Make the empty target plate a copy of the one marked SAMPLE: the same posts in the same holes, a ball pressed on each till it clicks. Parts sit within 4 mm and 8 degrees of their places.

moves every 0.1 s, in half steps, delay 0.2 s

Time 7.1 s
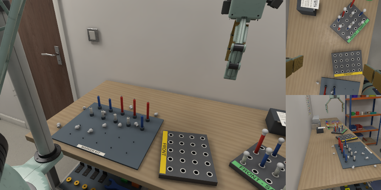C528 R569552396500600500461500408176e467433348

hold
B498500502
B492500508
B483500515
B475500523
B467501531
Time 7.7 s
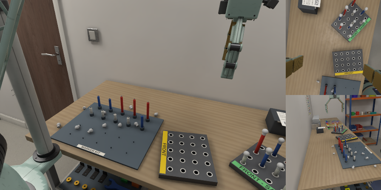C528 R566552400500600500462500407176e465433349

B460502537
B453503543
B447505548
B442507553
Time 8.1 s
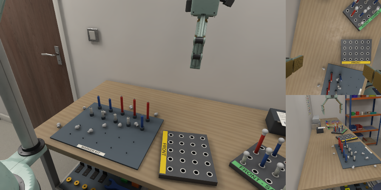C528 R539552427500600500473500404176e444433366

B439510556
B436514558
B434518561
B434521562
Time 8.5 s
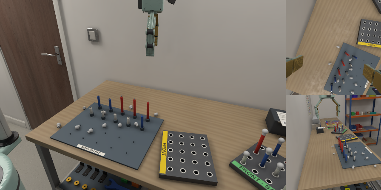C528 R494552464500600499490499400176e411433387

B436523561
B439526559
B442528558
B447528555
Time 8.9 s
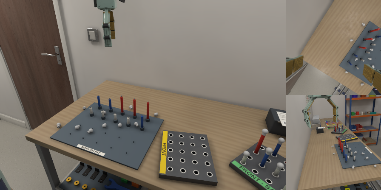C528 R447552496501600499507499400176e382433405

B453528550
B459527545
B465524540
B471521534
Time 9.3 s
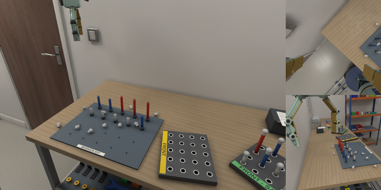C528 R392552527501600499524499403176e340433427

B478518527
B485513519
B491508511
hold
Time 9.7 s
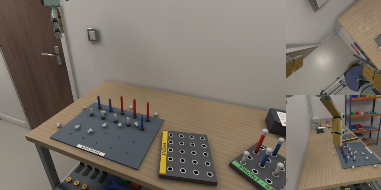C528 R367552539501600499532499405176e324433434

hold
hold
hold
hold
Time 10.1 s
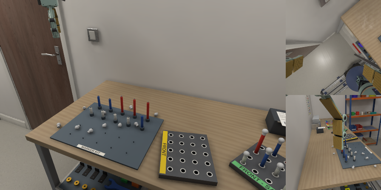C528 R364552540500600500533500406176e321433436

hold
R506486491500500500460
R515476479500500500460
R530486457500500500460
R544510438500500500460
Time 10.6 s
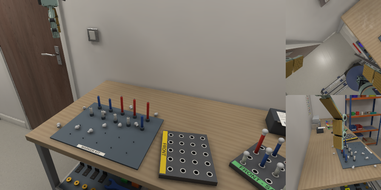C528 R364551540500600500533500406176e321433435

R553526423500498500460
R556534418500498500460
R556542418498500500460
R556544418498500500460
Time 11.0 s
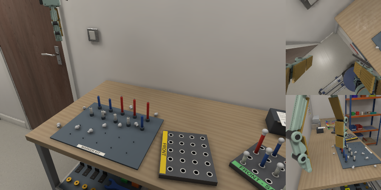C528 R375553525500600501534501406117e324429424

R556546418497498497460
R556546418497498497460
R554546419498500498461
R556546418
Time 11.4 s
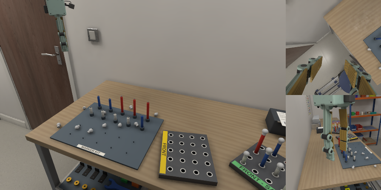C528 R387563507499600501535501406059e328428417

R556546418497500497500
R556546420497498497500
R556546420
R556546420
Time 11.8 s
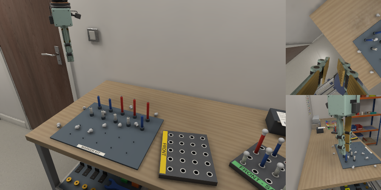C528 R398572491499600502535502406028e332427413

R556546420
R556546418497498497500
R556546418
R556550420
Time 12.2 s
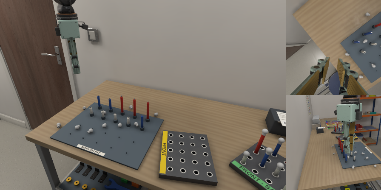C528 R412584471498600502536502407028e342429408

R554552421
R553554425
R546554436
R538554449497498495500
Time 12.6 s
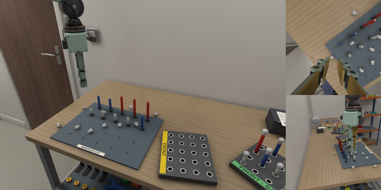C528 R423593455498600502537502407028e350431405

R524548464
R512538480
R505524495
R502516500497500497500
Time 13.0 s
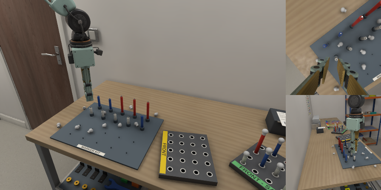C528 R431606443499600502538502407028e361435404

hold
hold
hold
hold
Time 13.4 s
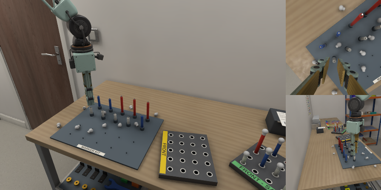C528 R431609442500600500538500407028e362436405

R498518498
R497536493
R499544496
R498540498
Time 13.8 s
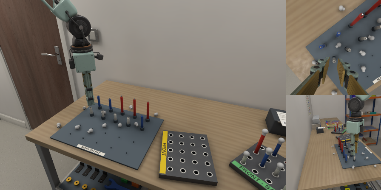C528 R431610442500600500538500407028e363437406

R498534498
R500524498
R500514500
R500508502
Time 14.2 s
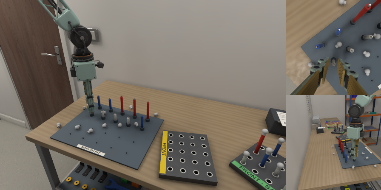C528 R431619441500600500538500407028e368440408

hold
hold
R500500500500500500472
hold
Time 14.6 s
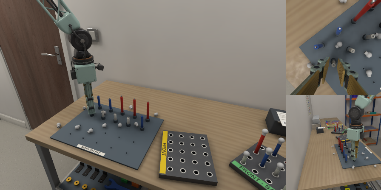C528 R431621442500600500538500407028e370441409

hold
hold
hold
hold
R500496500
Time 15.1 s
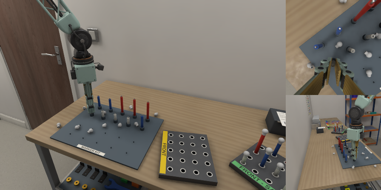C528 R431621442500600500538500407011e370441409

R500476500
R502454498
R512444490
R527448479
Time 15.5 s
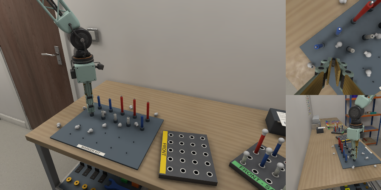C528 R431618442500600500538500407010e366439407

R553458460
R575470444
R587482437
R588490435
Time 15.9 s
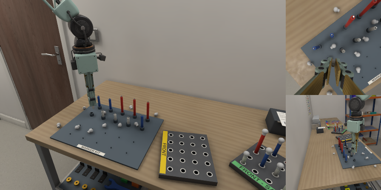C528 R437608437500600500538500407010e365436402

R589494435
R593494440
R596494443
R597496447
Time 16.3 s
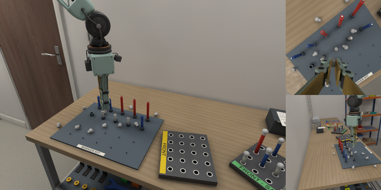C528 R458604422498600501538502407010e377442393

R600496454
R603496459
R606496465
R607496470
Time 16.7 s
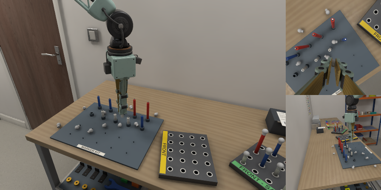C528 R480602411498600501538501407010e390449389

R607498476
R609502478
R609510480
R604522481
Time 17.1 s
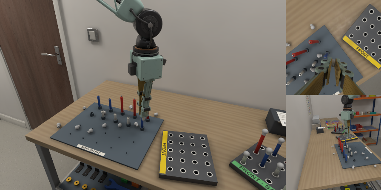C528 R503601405498600500538501407010e404462387

R587540484
R566552489
R538550494
R517542497
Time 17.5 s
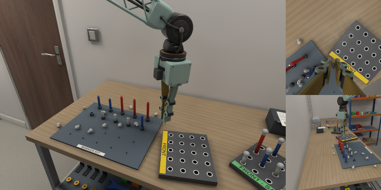C528 R523607401497600500538501407010e419477386

R504530499
R502520500
R500508500
hold
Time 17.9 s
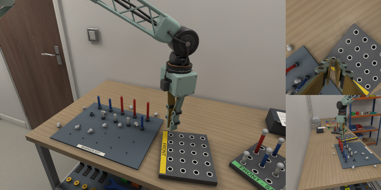C528 R527615401500600500538500407010e421480386

hold
hold
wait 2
R500502500
R502506500
